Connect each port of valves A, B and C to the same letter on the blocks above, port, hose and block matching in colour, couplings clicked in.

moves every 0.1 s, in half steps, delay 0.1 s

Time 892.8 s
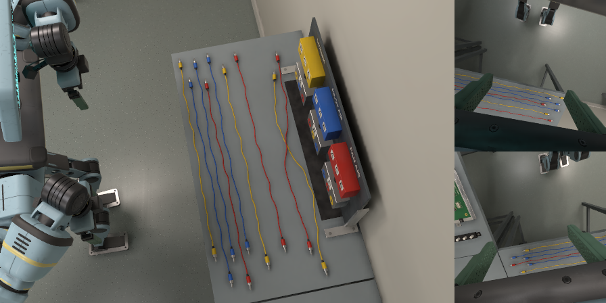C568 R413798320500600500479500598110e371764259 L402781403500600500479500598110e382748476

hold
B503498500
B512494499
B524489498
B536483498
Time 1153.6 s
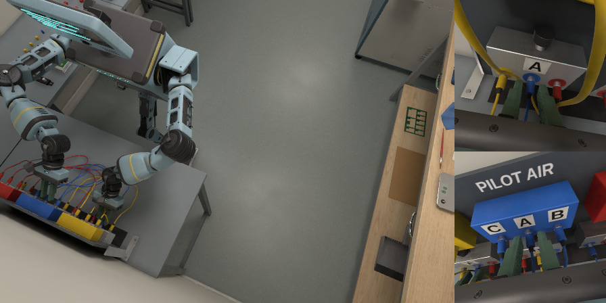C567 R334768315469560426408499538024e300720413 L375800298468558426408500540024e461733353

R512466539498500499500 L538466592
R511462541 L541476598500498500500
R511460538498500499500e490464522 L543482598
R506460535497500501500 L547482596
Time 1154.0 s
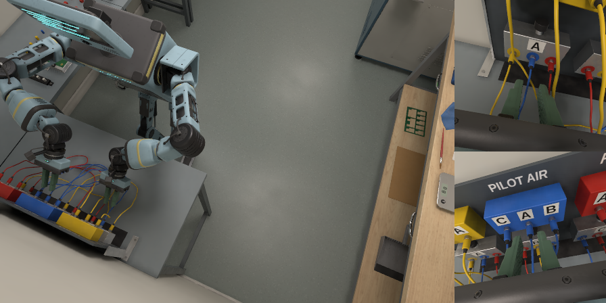C567 R336761323469559425407500538024e298715416 L383793316468558425408500539024e470727356

R503464528 L546482583500498500500
R500470522 L536484565e522490510
R498482513 L523490541e511488505
L511498517500500500500
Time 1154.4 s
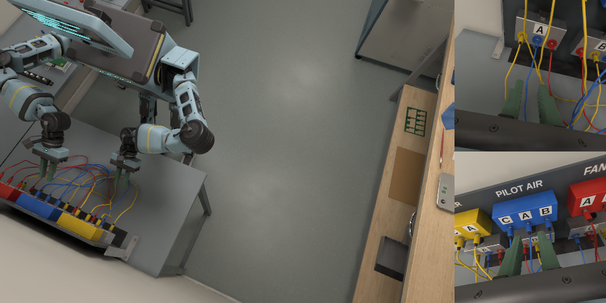C567 R337753329469558424407500538024e296709420 L392789334469558425408500538024e477725358

hold
hold
hold
L499500502
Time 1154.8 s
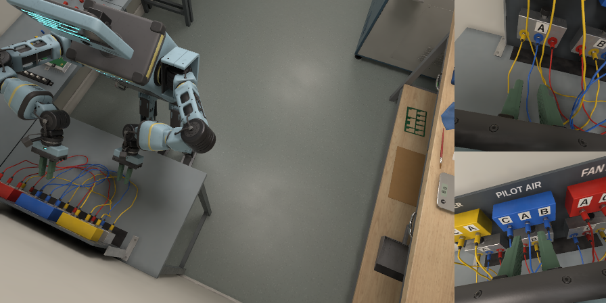C567 R337753330469558424407500538024e295709421 L393789336469558424408500538024e478724358

hold
hold
hold
hold
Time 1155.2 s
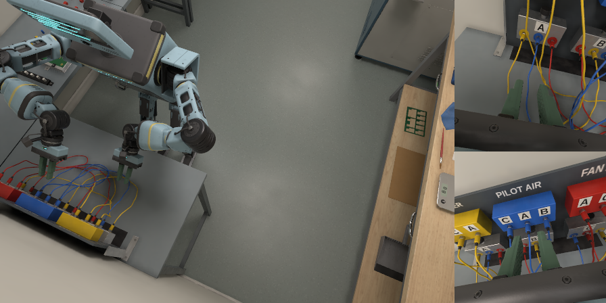C567 R337753330469558425407500538024e295709421 L393789336469558424408500538024e478724358

hold
hold
hold
hold
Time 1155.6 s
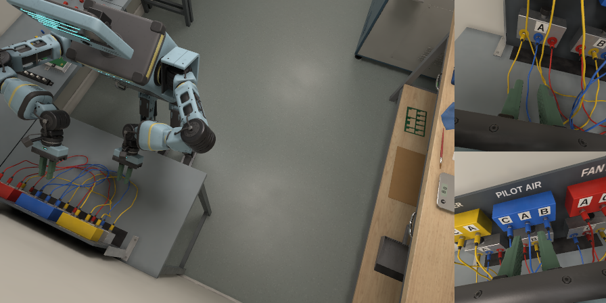C567 R337753330469558425407500538024e295709421 L393789336469558425408500538024e478724358

done
